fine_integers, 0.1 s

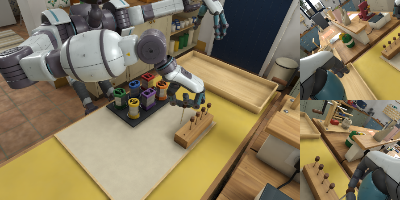R 911 -81 192, 4 2 -100, 81 59 4, 1, tips 24 40 133, 28 70 136, 9 54 85. L 674 323 295, 0 0 -100, -100 4 0, 119, tips 21 14 152, 30 -130 154, 6 -130 154. Camera 1202 -523 651, -56 52 -64, 66 75 4
91103,-8110,19170,14113,27744,508,141,2409,4020,13302,2758,6992,13552,890,5409,8507,67421,32332,29479,-21741,22666,-3,11900,2149,1362,15191,2992,-12959,15360,582,-13011,15448

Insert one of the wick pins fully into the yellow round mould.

86186,-9582,21288,14133,27771,476,0,2604,5031,12946,2925,6000,13056,890,5420,8237,67371,32283,29507,-21734,22658,2,11900,2149,1362,15191,2991,-12958,15360,582,-13010,15448
